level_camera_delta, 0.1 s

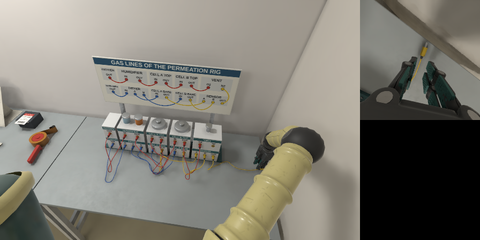R 525 1025 716, -1 100 0, 18 0 -98, 26. Camera 1945, 2 68 73, 100 -3 0

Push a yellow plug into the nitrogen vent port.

R506507501501503499500
